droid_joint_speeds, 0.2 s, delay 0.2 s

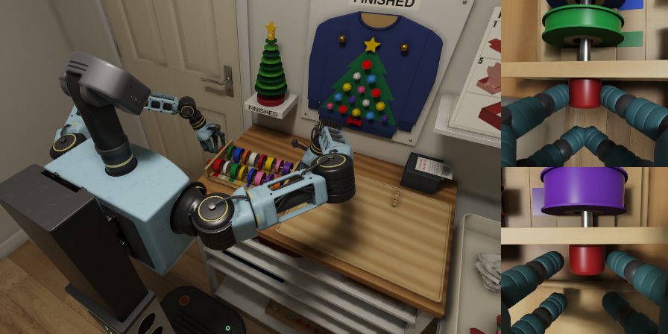R joints 99 44 -115 72 -62 69 -163, 562 -246 40, -2 27 -96, 100 6 0, 31, tips 18 -23 131, 19 24 131, -19 22 131, -19 -22 131. L joints 102 44 -117 97 -78 46 -132, 541 128 39, 22 -36 -91, -98 -6 -21, 16, tips 18 16 130, 19 -16 130, -19 -5 130, -19 5 130. Torso joints 638. Base. Camera -218 -510 802, 63 40 -66, 51 -86 -4

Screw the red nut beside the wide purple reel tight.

[0.08, 0.29, -0.03, 0.46, -0.23, -0.40, 0.12, 0.72, 0.000, -0.010, 0.000, 0.000, 0.006, -0.001, 0.000, 0.009, 0.000, 0.000, -0.012, 0.001, -0.06, -0.09, 0.09, -0.22, 0.29, 0.23, -0.18, 0.98, 0.000, 0.005, 0.005, -0.005, -0.005, 0.003, 0.000, 0.000, 0.000, 0.000, 0.005, 0.002, 0.000, 0.000, 0.000, 0.00]
